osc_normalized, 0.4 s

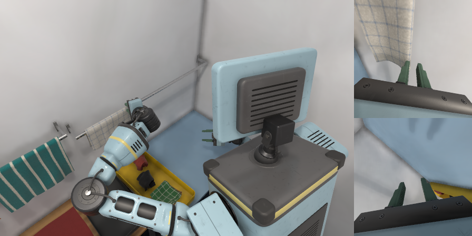R 506 -137 137, 76 40 -51, -65 38 -66, 40. L 604 248 450, 92 5 -38, 38 -5 92, 18. Base. Camera -122 456 1099, 60 -39 -70, -52 -85 2

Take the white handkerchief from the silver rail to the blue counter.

[0.000, 0.000, 0.000, 0.000, 0.000, 0.000, 0.27, -0.002, 0.004, -0.033, 0.000, 0.000, 0.000, 0.87, 0.000, 0.000, 0.000]
